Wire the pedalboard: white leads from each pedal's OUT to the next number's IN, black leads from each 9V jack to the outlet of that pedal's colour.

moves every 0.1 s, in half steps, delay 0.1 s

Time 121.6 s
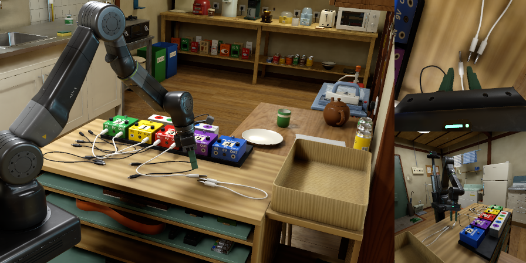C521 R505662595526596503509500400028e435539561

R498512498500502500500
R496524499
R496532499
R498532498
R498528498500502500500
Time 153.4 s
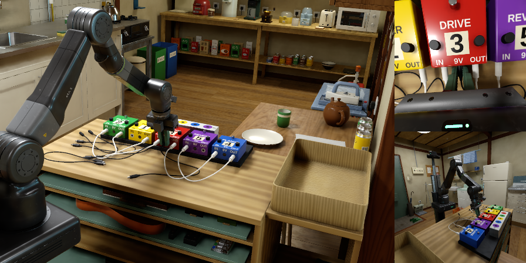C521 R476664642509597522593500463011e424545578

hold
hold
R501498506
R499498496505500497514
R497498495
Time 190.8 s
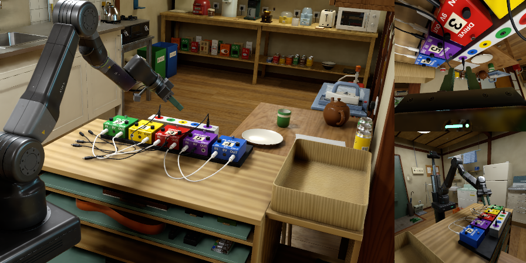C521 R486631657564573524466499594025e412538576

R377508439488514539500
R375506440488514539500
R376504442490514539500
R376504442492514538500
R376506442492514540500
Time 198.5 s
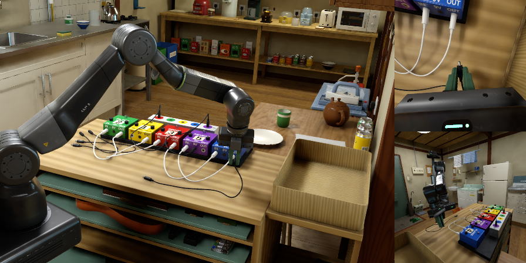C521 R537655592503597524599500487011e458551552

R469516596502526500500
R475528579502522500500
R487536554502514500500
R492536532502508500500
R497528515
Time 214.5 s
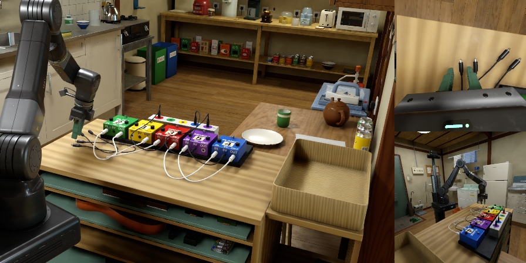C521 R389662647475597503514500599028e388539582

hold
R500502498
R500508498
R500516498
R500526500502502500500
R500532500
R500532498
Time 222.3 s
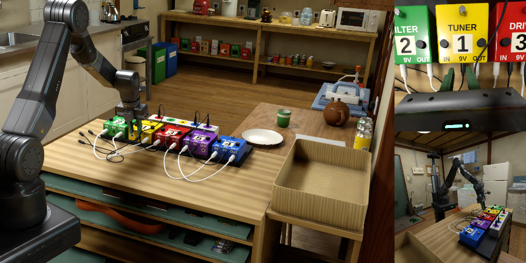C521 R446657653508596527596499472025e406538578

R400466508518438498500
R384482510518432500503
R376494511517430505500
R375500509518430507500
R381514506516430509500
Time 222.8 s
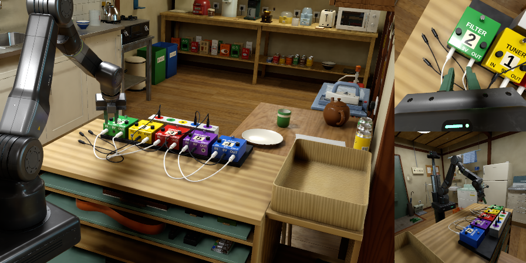C521 R419649656489591541596499528025e398531570

R391528504517432511500
R413544504513440512500
R437550501508452511500
R463544499506468507500
R483530497503484505500
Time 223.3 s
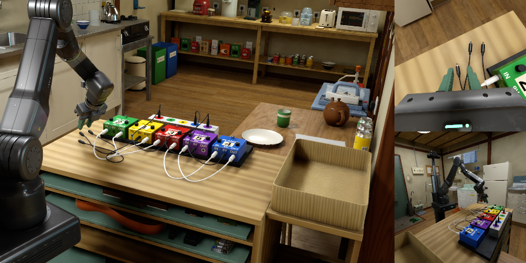C521 R393657657459584537566499575028e396537578

R495514497503494504500
R499504496500498502500
hold
hold
R502504498
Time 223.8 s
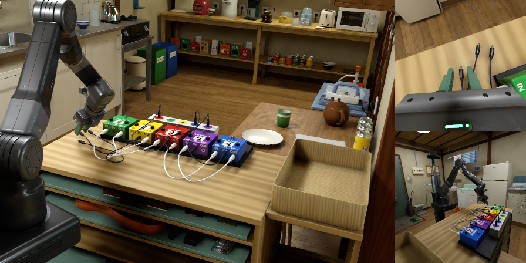C521 R391662657454582535560500580028e398540582

R504512497
R503522495
R503530495500498500500
R503532495
R504530497
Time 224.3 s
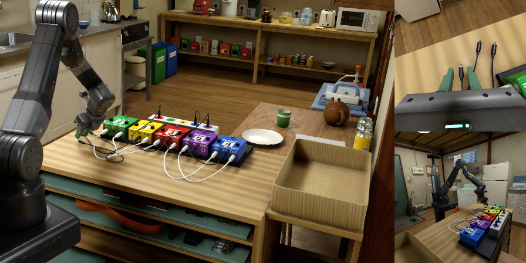C521 R392666657454582534560500580028e399542584

R504520497
R502512498
hold
hold
R499498496500500500472
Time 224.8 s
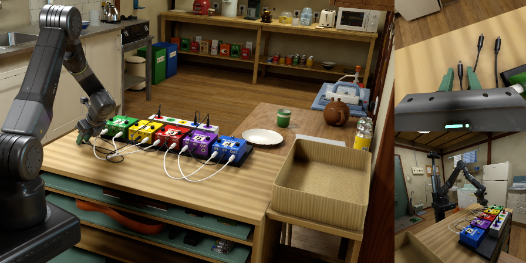C521 R392672656454582534559500580028e400545587

hold
hold
hold
hold
hold
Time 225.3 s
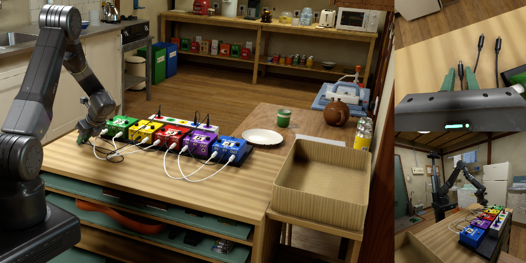C521 R392672656454582534559500580012e400545587

hold
hold
R498498490500498500500
R496496480500496500500
R493496467502494500500
R490496453502492500500
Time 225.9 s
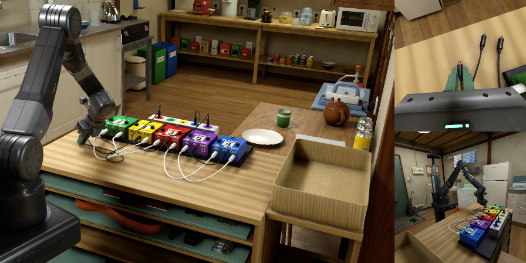C521 R392672655454582533558500581011e399544587

R489496439500488500500
R491494428498486500500
R498496419498484500500
R501496414500482500500
R504498411500480500500
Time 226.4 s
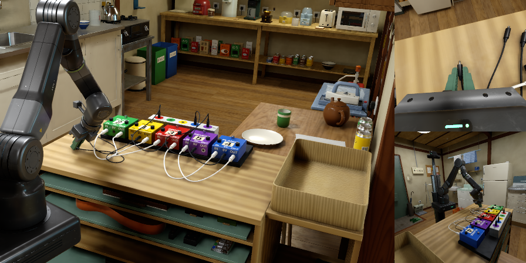C521 R390671638450582528549500587011e400539581

R508498411500480500500
R514498411500480500500
R523498412500480500500
R536498415498478500500
R547498419498476500500
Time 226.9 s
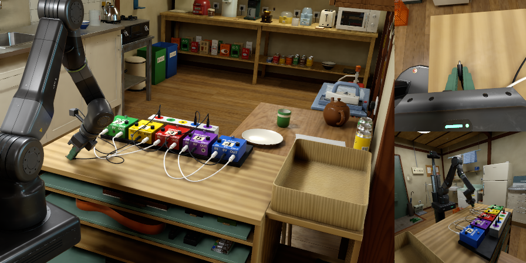C521 R393670615446582519533499595011e405535574

R555498421500476500500
R559498420500476498500
R563496428500476498500
R568496435500478500500
R577494445498480500500
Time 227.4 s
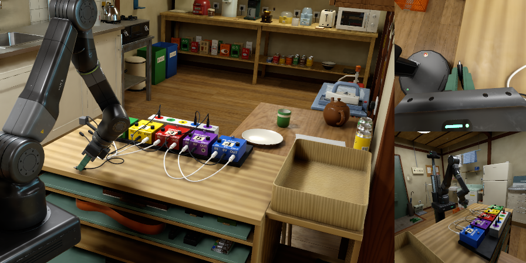C521 R408670595443582507511499599011e416534568

R583494456498482498500
R586492464500484498500
R587492468500484498500
R582494473500486500500
R573494477500488500500
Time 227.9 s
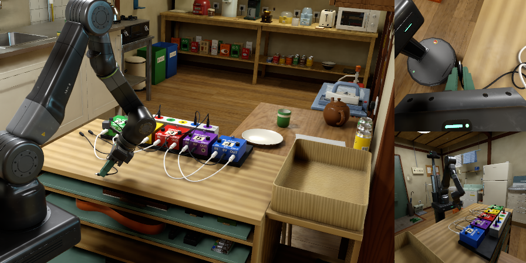C521 R430668583443582497495500600011e428536563

R553494481500492498500
R532496487500494498500
R513498493
hold
hold
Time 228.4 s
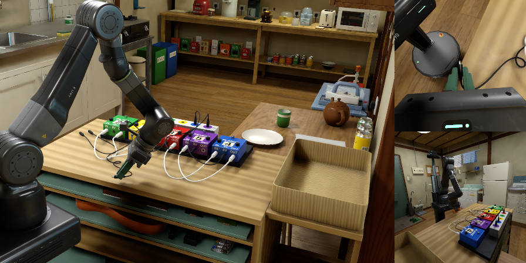C521 R443667579443582493488500599011e434538561

hold
hold
R498500500
R496500503
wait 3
R496488499500500498500
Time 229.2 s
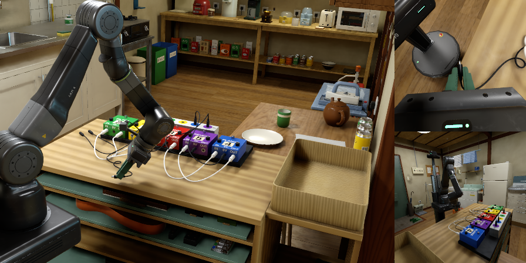C521 R442667579444582493488500599011e434538562

R489474498501498494500
R482454500502496489500
R476436501503494485500
R474420503504492479500
R473410508503490477500
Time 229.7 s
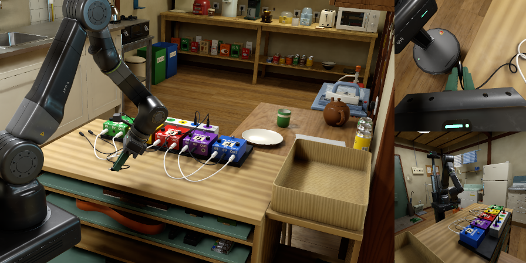C521 R439659580450586493485500599011e424530556

R473404516503490475500
R479400525505492473500
R490404539508490470500
R503414553509490465500
R523432571511490463500
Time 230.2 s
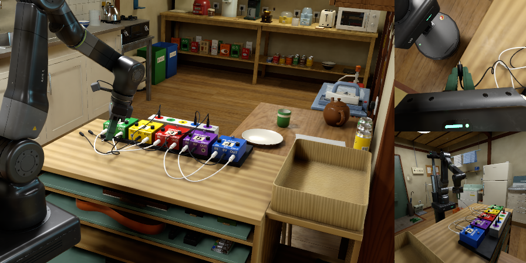C521 R434633585474596494476500597011e401517537

R540450586512490461500
R557468597512488459500
R566480603514488458500
R572496604514488460500
R576508601515488462500
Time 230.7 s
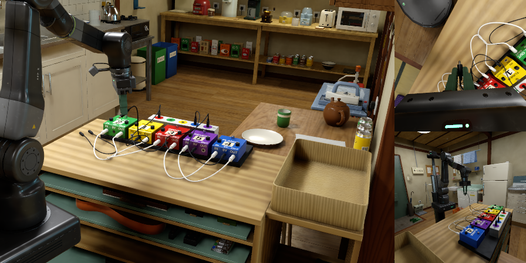C521 R445621608510599503467500594011e396517539

R577516598515488464500
R579520596516488466500
R577524596517490466500
R575526599518490468500
R570528600516490470500
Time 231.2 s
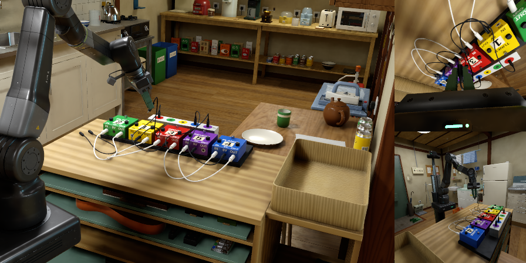C521 R465624635540590518457500590011e402524557

R566532601516490470500
R562536602516492470500
R559536600517492472500
R555536597517490472500
R549538588515490474500
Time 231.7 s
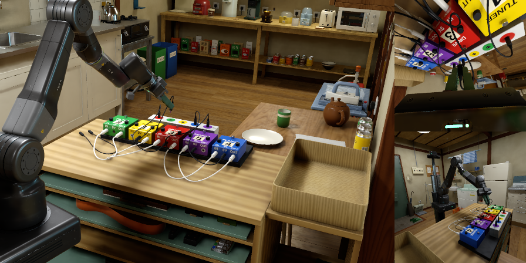C521 R482632663559573534450500587011e411539577

R539542572514492479500
R529544553511494483500
R519542531508494490500
R511538514
R505526503
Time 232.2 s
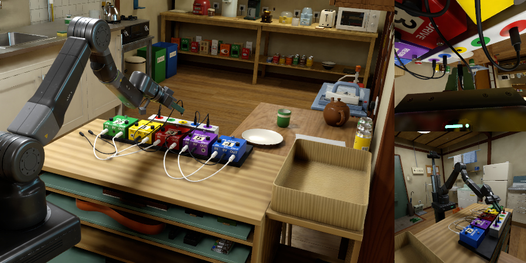C521 R490643681568558545445500583011e421554589

R502516498
R501506496
hold
hold
R500500498
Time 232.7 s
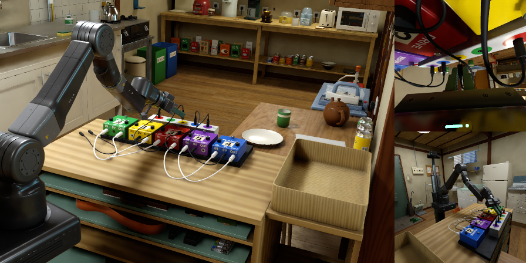C521 R491647682568557546444500583011e423557590

hold
R502504498502500498500
R502508498
R502514498
R502516498
R499520496
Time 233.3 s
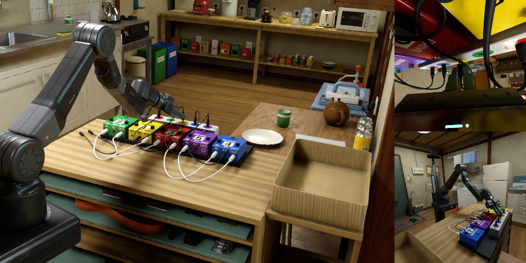C521 R491649682569556546444500583011e424558591

R499526496
R500528498
R500530498
R500530498
hold
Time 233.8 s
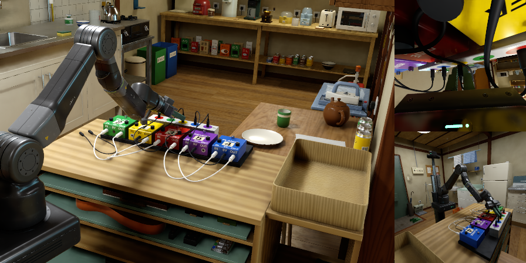C521 R491651682570554547444500583010e425560592

hold
R499510496
R499500496497500505515
R499498496
hold
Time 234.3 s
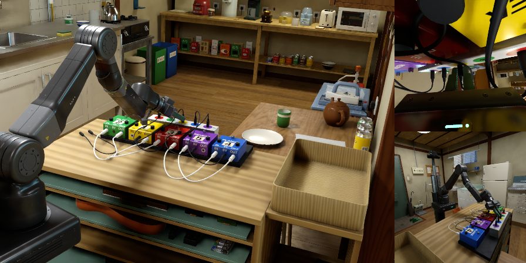C521 R491651682569556546444500583010e424559591

hold
hold
hold
R498496498
R493492495
R485486489
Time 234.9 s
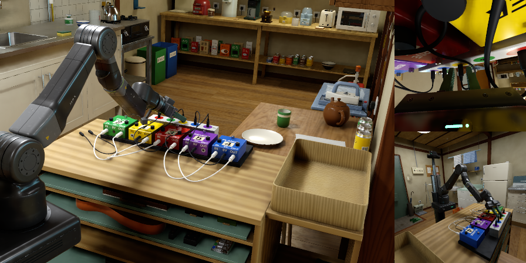C521 R491651682569556546444500583025e424559591

R471474479
R459464472
R453448469498502502500
R453438471496506503500
R447438478494514509500
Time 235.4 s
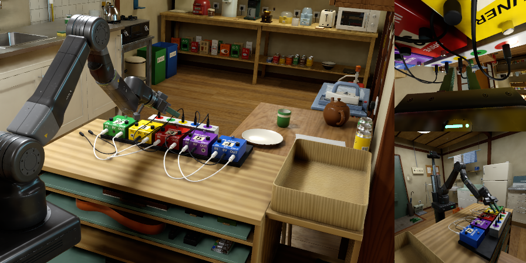C521 R483643676568557546445500583025e418550586

R440446486491524516500
R421462494489534525500
R400482500486544533500
R382498504486550542500
R373506506489554545500
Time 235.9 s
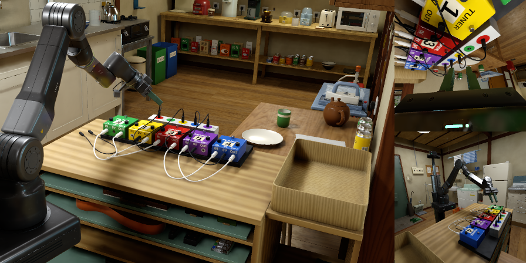C521 R465631673566572524467499594025e401543585

R367508509493556546500
R366508511499556547503
R367508511503556546500
R372510512507556545500
R380528514513556544500
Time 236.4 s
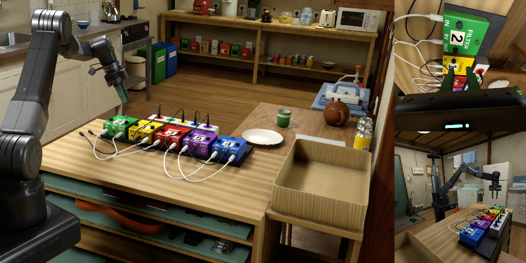C521 R430634676535594496516499599028e390550593

R393548516517556543500
R409570517523556542500
R424588516526554539500
R438592515525550534500
R451584512524542526500
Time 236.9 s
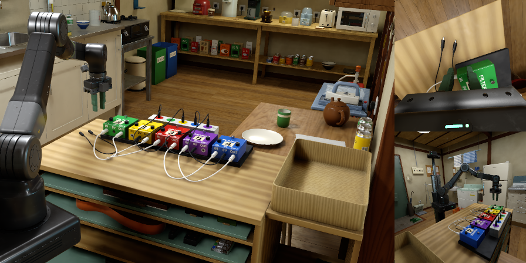C521 R403648681496600505562498579028e388552594

R467564509518530517500
R482540504512518510500
R494520501
R500506498502502502500
hold
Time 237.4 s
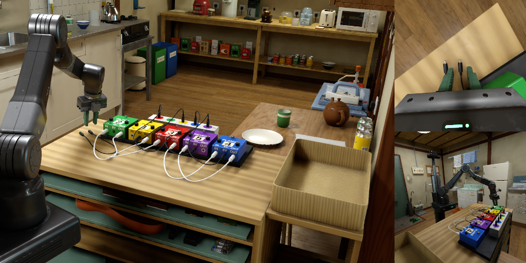C521 R395663683485597521579499562028e387553596

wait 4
R502496498
hold
hold
R502498498
hold
R502502498
R500510498
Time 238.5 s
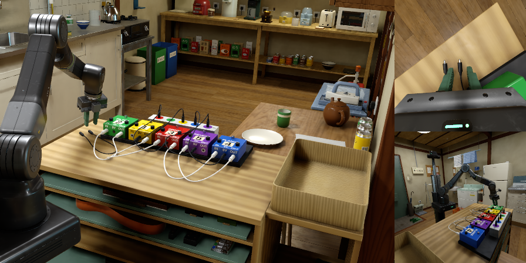C521 R395663683485597521579499562028e387553596

R498520498
R498534498500500502500
R500538498
R502530498
R500516498
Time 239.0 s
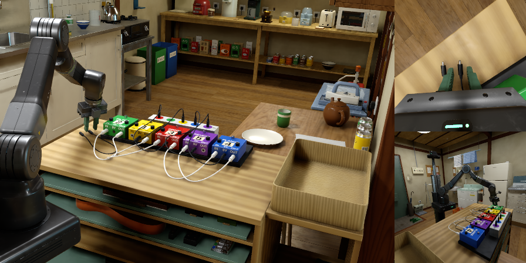C521 R395670683484597521579500562028e387557598

R499506496
R500500498
hold
R502498498500500500472
hold
hold
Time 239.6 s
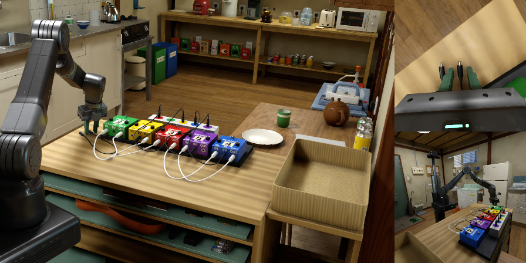C521 R395673683484597521579500562028e387558599

hold
hold
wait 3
R500490498
R502480498
R505462493500508500500
